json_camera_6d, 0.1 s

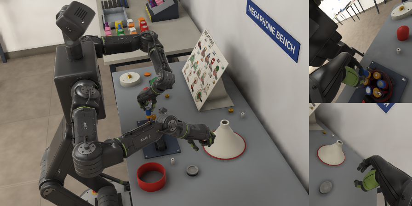R 183 162 1376, 27 73 63, 90 -43 10, 32, tips 15 23 125, 23 70 126, 6 70 125, -10 40 66, -22 39 60. L -32 27 1722, 6 81 59, 94 15 -30, 10, tips 16 -29 124, 16 -63 126, 7 -45 63, -10 -43 56, -22 -41 51. Base. Camera 1163, -8 -80 -59
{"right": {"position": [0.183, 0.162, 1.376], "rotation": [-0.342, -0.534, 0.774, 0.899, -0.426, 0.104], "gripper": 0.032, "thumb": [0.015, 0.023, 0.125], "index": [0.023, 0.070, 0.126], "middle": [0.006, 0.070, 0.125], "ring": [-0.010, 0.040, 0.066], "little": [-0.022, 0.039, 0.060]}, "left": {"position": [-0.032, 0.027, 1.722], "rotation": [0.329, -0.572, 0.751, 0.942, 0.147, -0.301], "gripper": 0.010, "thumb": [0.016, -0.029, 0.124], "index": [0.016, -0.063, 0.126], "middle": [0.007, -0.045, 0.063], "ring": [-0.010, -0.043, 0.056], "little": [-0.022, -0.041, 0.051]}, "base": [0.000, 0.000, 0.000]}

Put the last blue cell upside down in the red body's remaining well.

{"right": {"position": [0.183, 0.162, 1.376], "rotation": [-0.342, -0.534, 0.774, 0.899, -0.426, 0.104], "gripper": 0.032, "thumb": [0.015, 0.022, 0.125], "index": [0.023, 0.070, 0.126], "middle": [0.006, 0.070, 0.125], "ring": [-0.010, 0.040, 0.066], "little": [-0.021, 0.039, 0.060]}, "left": {"position": [-0.032, 0.029, 1.723], "rotation": [0.330, -0.568, 0.754, 0.942, 0.148, -0.300], "gripper": 0.000, "thumb": [0.016, -0.046, 0.119], "index": [0.018, -0.046, 0.119], "middle": [0.007, -0.045, 0.063], "ring": [-0.010, -0.043, 0.055], "little": [-0.021, -0.041, 0.052]}, "base": [0.000, 0.000, 0.000]}
